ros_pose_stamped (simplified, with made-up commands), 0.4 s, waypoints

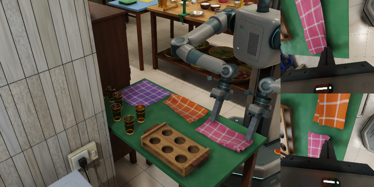R 509 213 769, 36 9 -93, -90 -24 -37, 2. L 459 407 770, 35 9 -93, -90 -24 -36, 2. Base. Camera 1282 1109 1648, -33 -78 -52, -90 43 -7
right_pose: {position: {x: 0.5088, y: 0.2134, z: 0.7693}, orientation: {x: -0.778, y: 0.599, z: -0.114, w: 0.148}}
right_gripper: {position: 0.0018}
left_pose: {position: {x: 0.4586, y: 0.4074, z: 0.7698}, orientation: {x: -0.780, y: 0.599, z: -0.112, w: 0.145}}
left_gripper: {position: 0.0020}
base: {forward: 0.0000, left: 0.0000, turn_left: 0.000}

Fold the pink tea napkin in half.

right_pose: {position: {x: 0.5035, y: 0.2115, z: 0.7663}, orientation: {x: -0.778, y: 0.599, z: -0.116, w: 0.150}}
right_gripper: {position: 0.0000}
left_pose: {position: {x: 0.4530, y: 0.4061, z: 0.7668}, orientation: {x: -0.779, y: 0.598, z: -0.115, w: 0.147}}
left_gripper: {position: 0.0000}
base: {forward: -0.0001, left: 0.0000, turn_left: 0.000}
